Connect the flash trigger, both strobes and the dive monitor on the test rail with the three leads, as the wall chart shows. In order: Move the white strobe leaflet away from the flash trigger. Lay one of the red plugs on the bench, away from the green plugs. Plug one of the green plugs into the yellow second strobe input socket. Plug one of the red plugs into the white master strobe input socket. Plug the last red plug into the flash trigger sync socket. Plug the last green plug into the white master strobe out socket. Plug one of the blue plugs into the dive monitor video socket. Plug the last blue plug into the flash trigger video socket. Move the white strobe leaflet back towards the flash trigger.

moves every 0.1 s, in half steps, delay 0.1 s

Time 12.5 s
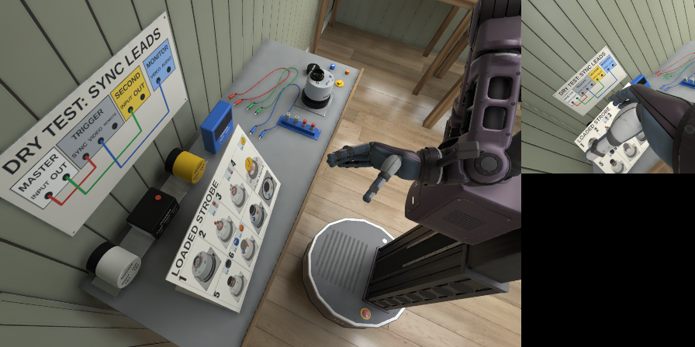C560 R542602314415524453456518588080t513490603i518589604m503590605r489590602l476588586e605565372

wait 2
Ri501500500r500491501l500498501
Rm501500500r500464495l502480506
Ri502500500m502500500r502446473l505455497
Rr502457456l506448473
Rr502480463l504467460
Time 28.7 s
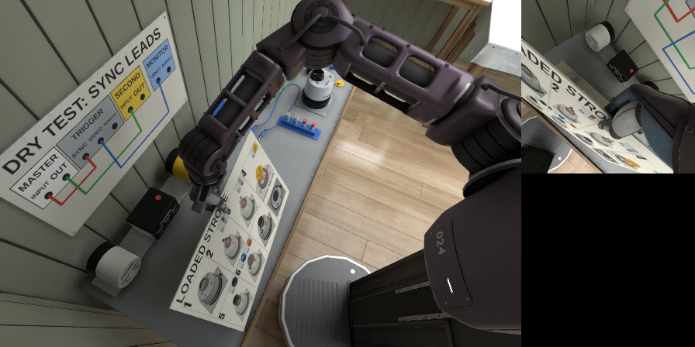C560 R485642312554582482422557526000t513532603i519541604m505541603r492536547l482534543e524564357

R525498471501520498500e498492495
R519498490499528497500e502494501
R515498502498534499500
R511496509500536500500
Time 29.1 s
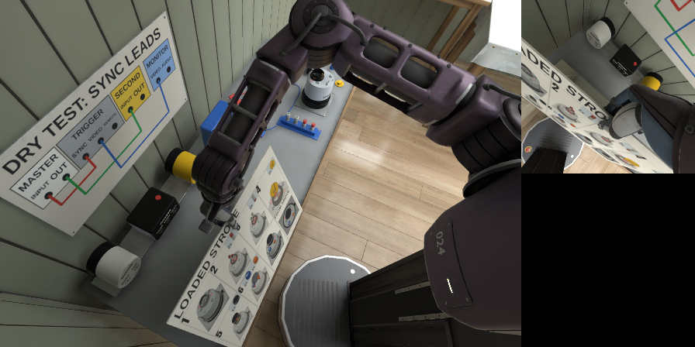C560 R490642305551582474427557537000t513532603i519541604m505541603r492536547l482534543e524563355

R512496511500536500500
R512498511500538500500
R513498509499538497500
R516498509499538497500
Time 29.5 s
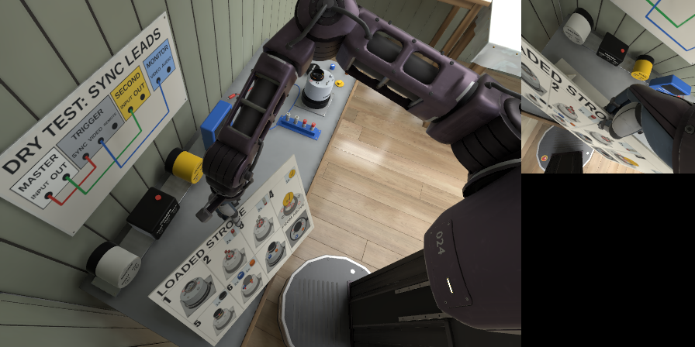C560 R492642307542582461440557556000t513532603i519541604m505541603r492536547l482534543e526561358

R516498509500538500500
R517498507500536500500e513504518
R517498507500536500500e513512521
R517498507500538500500
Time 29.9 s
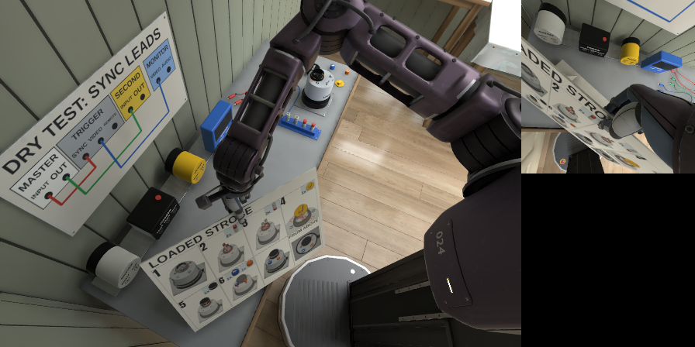C560 R494642309530582451458557570000t513532603i519541604m505541603r492536547l482534543e528561362

R516498504500538500500
R517498502499538497500
R518498501499538497500
R521496500500536500500
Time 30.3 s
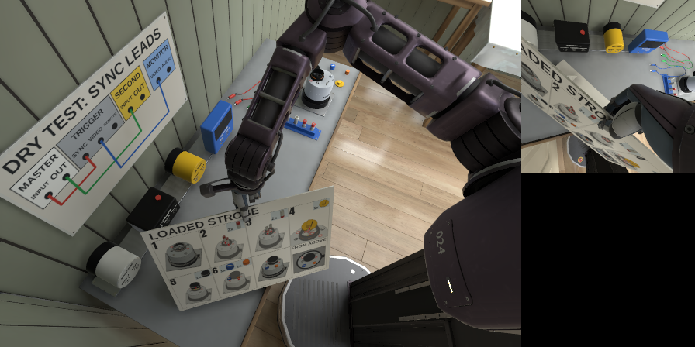C560 R497642310515582444479558579000t513532603i519541604m505541603r492536547l482534543e531562365

R521496500500536500500
R519498499500538500500
R518498496500538500500
R518498496500538500500
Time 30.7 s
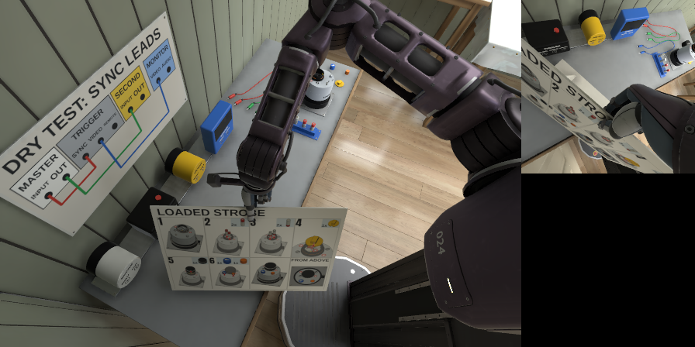C560 R500642310499582443502557582000t513532603i519541604m505541603r492536547l482534543e532562366

R519498494500538500500t506540472i495482488l500501499e501494498
R519498494500538500500
R518496492500538500500
R519498490498538499500
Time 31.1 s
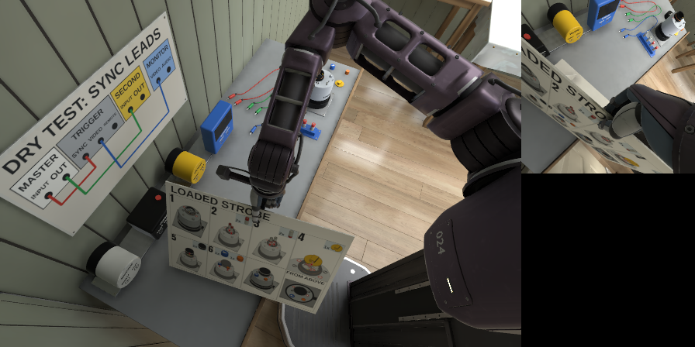C560 R503642310483582446525557578000t513531603i519541603m505541603r492536547l482535543e532561366

R517498489498536499500
R515498490500536500500
R515498490500538500500
R517498486499538502500
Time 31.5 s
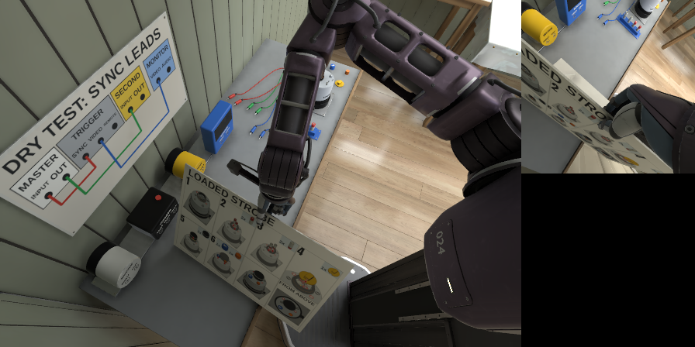C560 R506642309469582452546557568000t512531603i519541603m505541603r492536547l482535543e531562366

R515498485499538502500
R513498484500538500500e491496488
R513498484500538500500
R511498483500538500500
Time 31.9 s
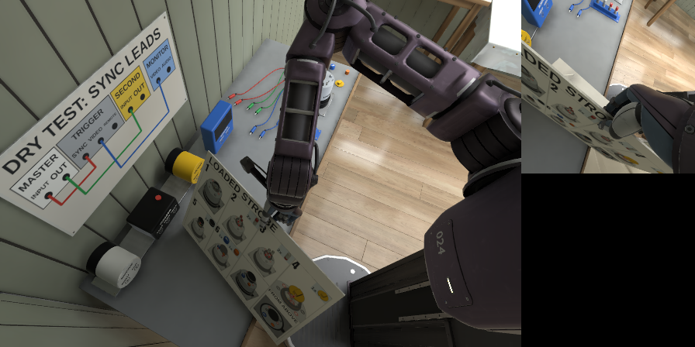C560 R509642306456582463563557553000t512531603i519541603m505541603r492536547l482535543e530562363

R510498485500536500500
R509496484499536502500
R510498482499538502500
R508498482500538500500
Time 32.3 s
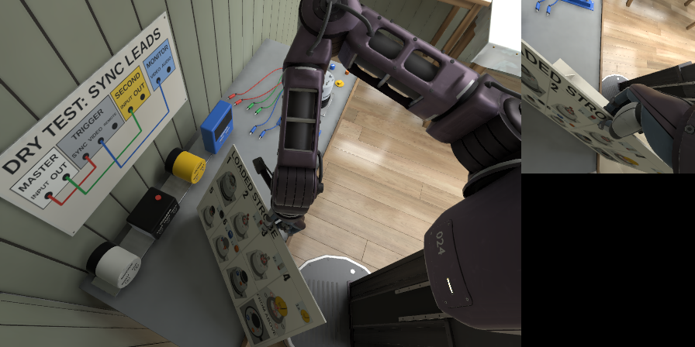C560 R510642304448582476575557533000t512531603i519541603m505541603r492536547l482535543e527563361

R506498481500538500500
R506498481500538500500e487498477
R503498481499538502500
R502496480499538502500
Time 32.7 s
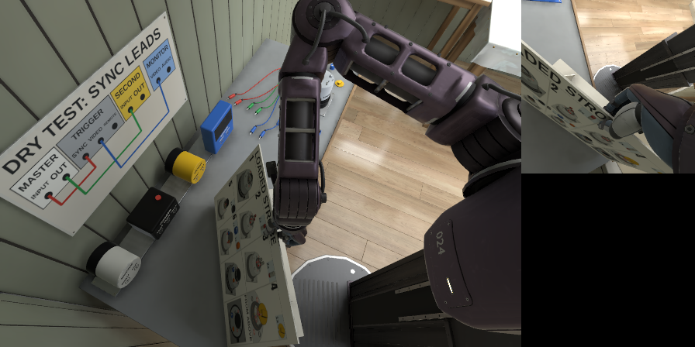C560 R511642301444582492581557511000t512532603i519541603m505541603r492536547l482535543e525563356

R502498480500536500500
R501498482502536501500
R501498482501538503500
R499498481499538502500
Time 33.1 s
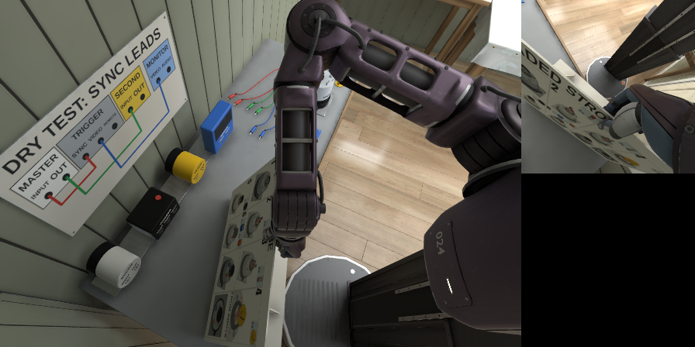C560 R511642297444582511581557485000t512531603i519541603m505541603r492536547l482535543e522564351

R499498477500536500500i495483490m498482487
R503498465500528500500
R508498452500520500500
R504504447499510497500e480506457
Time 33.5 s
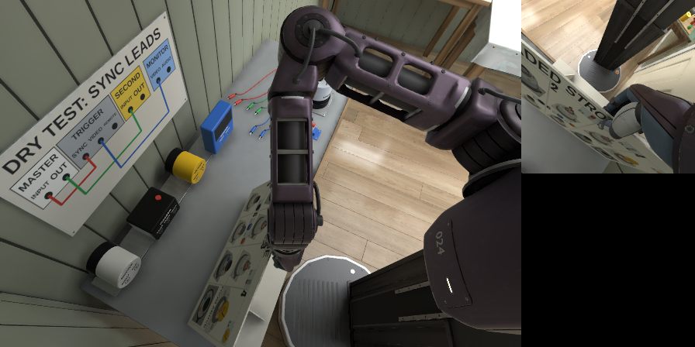C560 R511642292448582523575557466000t513532603i519541603m505541603r492536547l482535543e518566345

R496514454497502494500e484512466
R485524478494500490500e493522484
R479530500494500490500
R487526507497500494500
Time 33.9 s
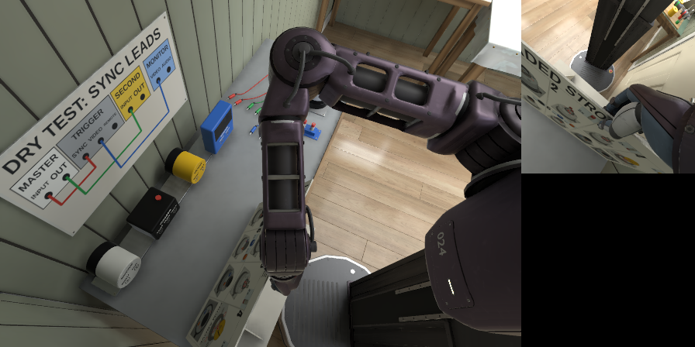C560 R510645285453585523577552463000t513532603i519541604m505541603r492536547l482535543e516568340

R498518504
R503508499
hold
R501502498
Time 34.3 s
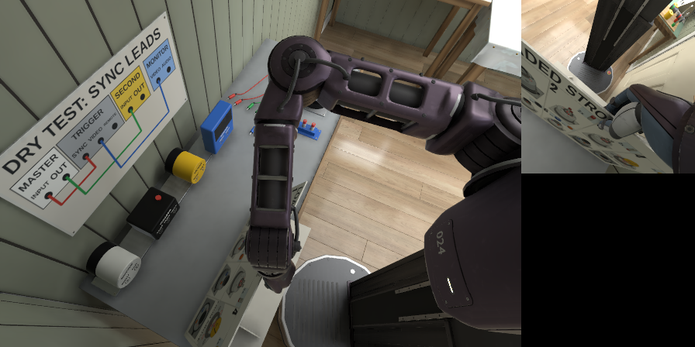C560 R508650286456587522578549462000t513531603i519541603m505541603r492536547l482535543e516572341

hold
R501504498t504533481i496487492m498486491
Rt501512496i499495498m499495498
Rt500499500i500501500m500501500
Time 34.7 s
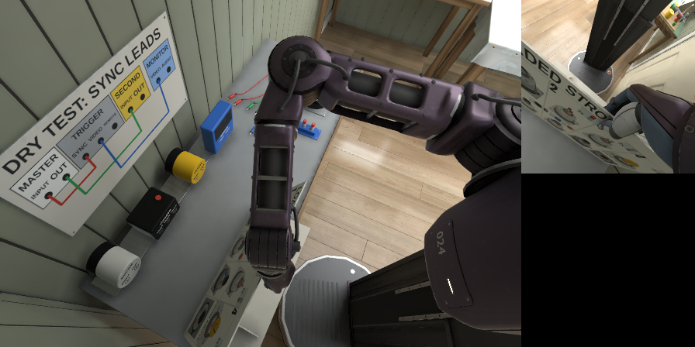C560 R508650286455587522578550462000t513531604i519540603m505540603r492536547l482535543e516572341

Rt500498499i500504500m500504500
Rt500497499i501506500m501506500
Rt500486500i501519502m501520502r500500501l500499503
Rt500481500i501521502m500521502r500498505
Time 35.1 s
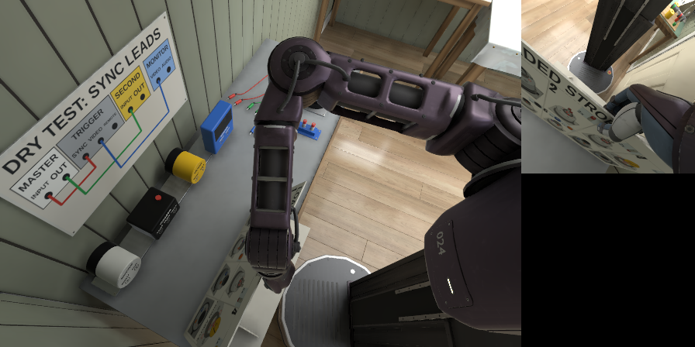C560 R508650286456587522578550462006t512526603i520545603m505545603r492536547l482535543e516572341

R504498497t500487500r500499504l500498505
Rt500495500i499508500l500499502
Rt500501500m500503500r500498503l500500501
Rr500498503l501500501
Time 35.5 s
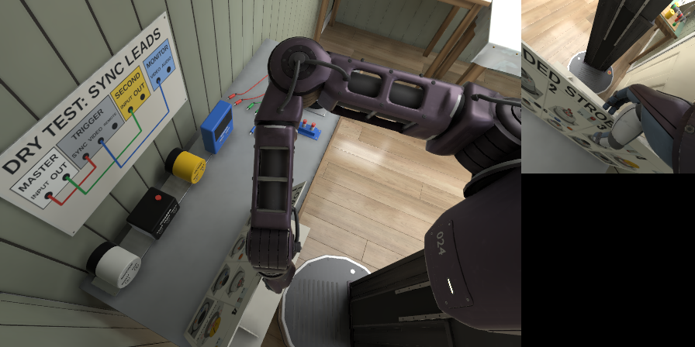C560 R508650286456587522578550462040t512512604i520564605m505564605r492535551l482533547e516572341

Ri500501500
hold
Rr500501501l500500501
Rl500500502
hold
Rr500500501
hold
R502496496
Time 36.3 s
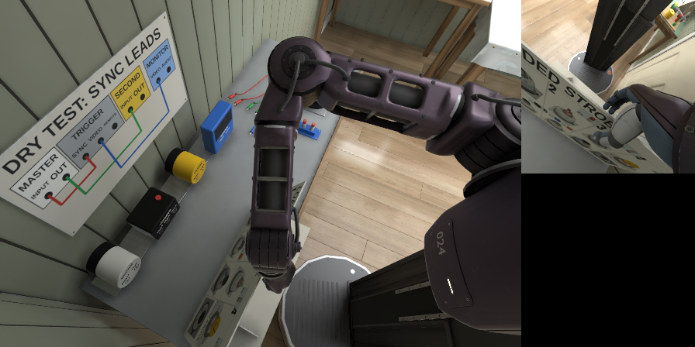C560 R508650286456587522578550462040t512513604i520565605m505565605r492534555l482533550e516572341

R510478494
R517458489
R521448487
R523448487
